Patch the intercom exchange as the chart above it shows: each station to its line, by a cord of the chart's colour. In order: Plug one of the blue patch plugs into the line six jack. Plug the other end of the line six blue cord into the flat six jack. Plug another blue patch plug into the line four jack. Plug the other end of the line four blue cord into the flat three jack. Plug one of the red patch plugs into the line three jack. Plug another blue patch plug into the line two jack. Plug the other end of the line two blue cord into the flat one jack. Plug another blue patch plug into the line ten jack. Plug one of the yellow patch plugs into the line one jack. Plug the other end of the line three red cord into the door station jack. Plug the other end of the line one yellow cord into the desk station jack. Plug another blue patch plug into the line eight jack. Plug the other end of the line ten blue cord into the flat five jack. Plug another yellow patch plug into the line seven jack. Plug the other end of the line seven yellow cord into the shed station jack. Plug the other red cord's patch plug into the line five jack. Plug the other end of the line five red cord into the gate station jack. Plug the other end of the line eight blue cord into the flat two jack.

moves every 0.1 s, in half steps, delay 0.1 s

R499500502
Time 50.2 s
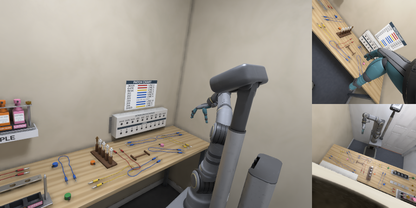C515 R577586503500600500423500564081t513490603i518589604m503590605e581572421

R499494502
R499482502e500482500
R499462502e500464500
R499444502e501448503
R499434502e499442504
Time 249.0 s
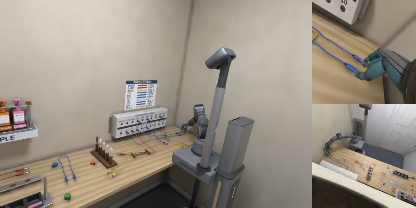C515 R590685678478597487450500586016t513520604i513559605m505536562e601598599

R474536483
R483530489
R490522493
R494514497
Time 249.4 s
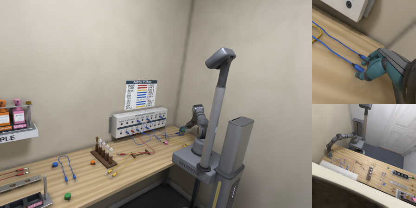C515 R586691676478597487450500586016t513520604i513559605m505536562e599599600

hold
Rt500502500i500499500
Rt500507499i500493499m500500499
Rt501513497i501488497m500500497
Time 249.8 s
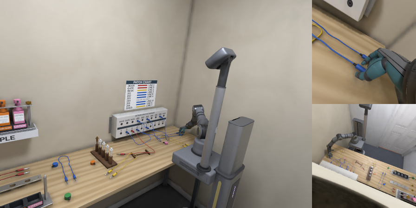C515 R586691676478597487450500586015t513520604i513559605m505536562e599599600

Rt501515496i501487496
Rt499499501i499502501m500500501
Rt499497501i499503501
Rt500503499i501496499m500500501
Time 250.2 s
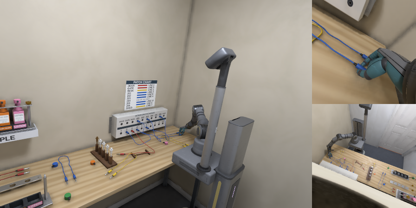C515 R586692676478597487450500586005t513527603i513552604m505536561e599600600

Rt501511496i502488496m500500497
Rt501512496i502487496m500500497
Ri502489497m500500497
Rt501511497m500500497
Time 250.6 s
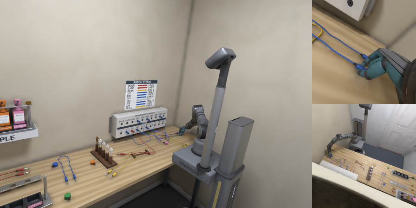C515 R586692676478597487450500586002t514528603i514550604m505536559e599600600

Rt501512496
Rt501513496i501489496m500500497
Ri501488496
hold
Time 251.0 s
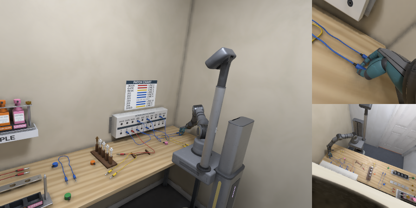C515 R586692676478597487450500586002t514528603i514550604m506536555e599599600

R500498500m500501498
R500480500
R503458497
R511426483504506504500
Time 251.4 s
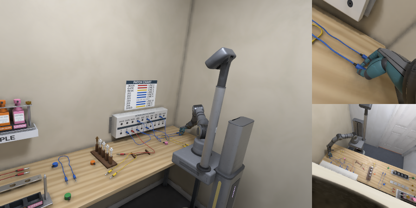C515 R586691676478597487450500586002t513529603i513550605m506537553e599599600

R523408461510512507500
R547412426510524510500
R566432391510534510500
R581464367506544506500
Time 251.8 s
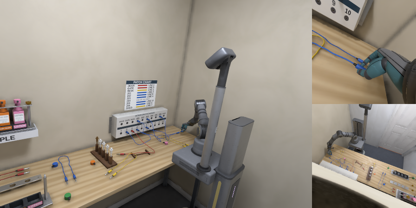C515 R590678669474596493457495590002t513529603i513550605m506537553e600587594

R585492357501548501500
R578526364494546497500
R569552383489540495500
R549572414486530495500
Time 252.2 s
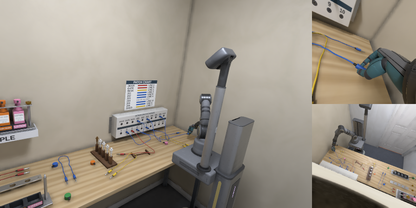C515 R602677649472596501480493598002t513529603i513550605m506537553e605572582

R532578447486520495500
R516570471
R508554489
R504534496
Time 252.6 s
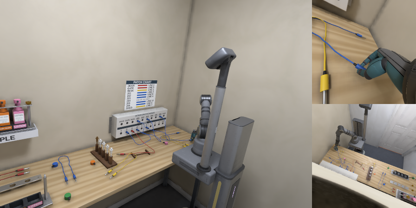C515 R608688640474597498491500600002t513529603i513550605m506537553e606573584

hold
hold
hold
hold
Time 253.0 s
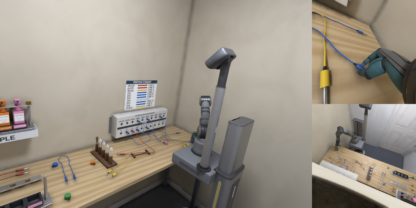C515 R608691640474597498491500600002t513529603i513550605m506537553e606576586

hold
hold
R497500500
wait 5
Rt500506499i501493498
Rt501500500i500499500
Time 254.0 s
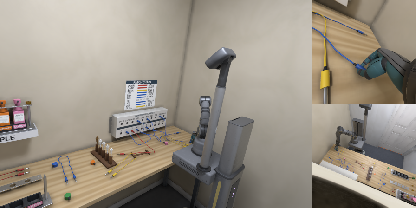C515 R608691640474597498491500600002t513529603i513550605m506537553e606576587

Rt500499500i500501500
Rt500499500i500502500
Rt500498500i500502500
Rt500498500i500503500
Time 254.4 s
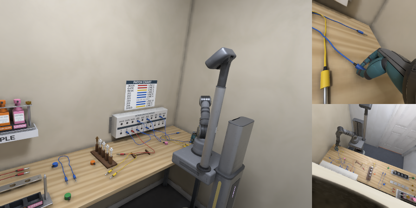C515 R608691640474597498491500600005t514527604i513552605m506537553e606576587

Rt500491500i500509500m500500502
Rt500491500i500510500m500499506
Rt499492500m500498506
Rm500500506
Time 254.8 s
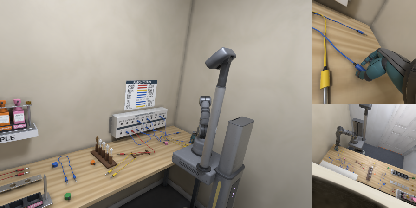C515 R608691640474597498491500600016t513520604i513560605m506537555e606576587

hold
Rm500501503
hold
hold
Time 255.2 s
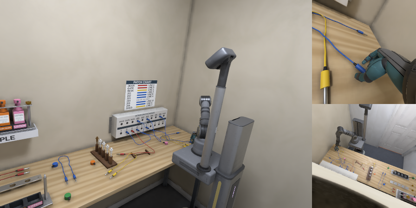C515 R608691640474597498491500600022t513516604i513563605m506537562e606576587

R497478500t500504500i500496500
R494456500
R477424495503494491500t500501500i500499500
R456406488507486484500t500501500i500499500
R420396479509472473500t500507499i500493498m500500498
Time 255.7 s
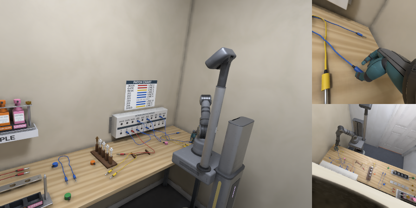C515 R607686640475597498491500600017t513519604i513560605m506537562e606572583

R391398469512462464500t500499500i499500500m499500500
R366408463513452460500t500505500i500495500m500500499
R352418457515446459500t500498501i500502501m500500501
R348426456516444463500t501504500i501496500
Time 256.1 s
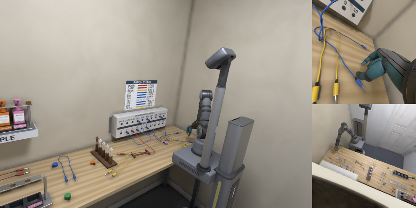C515 R593670636491600501473497596014t513521604i513557605m505537562e600561567

R345428453518442470500t500498500i500502500
R346430452521442481500t500498500
R349430452524442493500
R351432453526442502500
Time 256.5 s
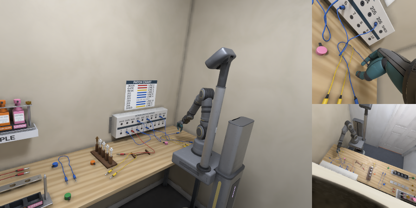C515 R570659629508599510445496584013t513521604i513557605m505537562e597556553

R354434453526442511500
R361436457524446515500
R372442460522452518500
R391448467517460517500
